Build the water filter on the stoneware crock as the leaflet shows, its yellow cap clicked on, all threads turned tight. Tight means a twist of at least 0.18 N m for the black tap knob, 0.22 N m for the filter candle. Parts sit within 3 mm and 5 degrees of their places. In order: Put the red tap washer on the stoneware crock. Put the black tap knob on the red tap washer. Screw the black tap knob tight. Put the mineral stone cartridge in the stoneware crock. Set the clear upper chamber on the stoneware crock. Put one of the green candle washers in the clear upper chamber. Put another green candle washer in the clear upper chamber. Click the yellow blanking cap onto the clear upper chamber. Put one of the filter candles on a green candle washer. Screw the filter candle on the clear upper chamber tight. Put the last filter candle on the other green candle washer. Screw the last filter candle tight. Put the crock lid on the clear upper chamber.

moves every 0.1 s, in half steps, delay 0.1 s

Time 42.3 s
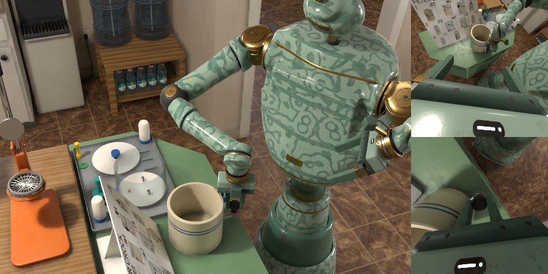C540 R531793517502600500599498484031e481727570 L582707474430567526535500594110e686702460

R499500503501608504500
R501500502501590502500e500500496
R501500502501548502500
hold
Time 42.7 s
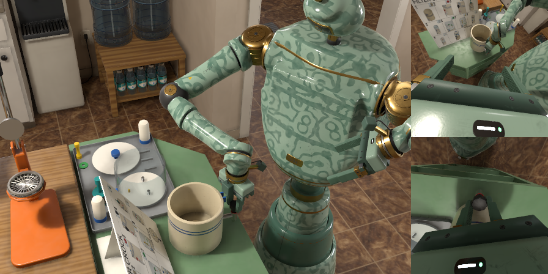C540 R531793517501600499559499419031e481726570 L582707474430567525535500594110e686702460

hold
hold
hold
R501500502503500501510
R501500502503500501506
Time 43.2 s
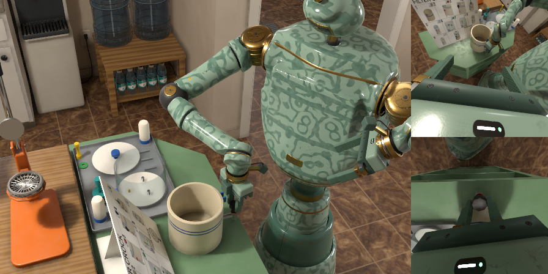C540 R531793517501600499554499416031e481727570 L582707474430567525535500594110e685703460

hold
hold
R497498499498496505505
R497498499494488517500
